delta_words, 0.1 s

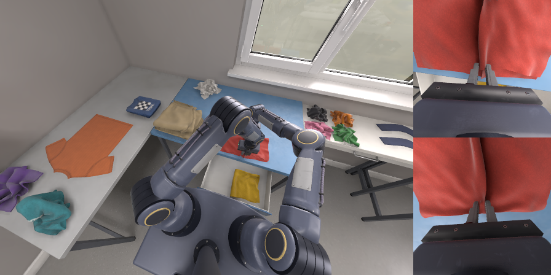R 266 760 521, -1 100 -4, -97 0 25, 15. L 234 760 391, 2 100 9, 97 0 -24, 16. Base. Camera 1555, 0 83 56, 100 0 0

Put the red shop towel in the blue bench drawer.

R down 1 close 8 L down 2 close 8 B500500500
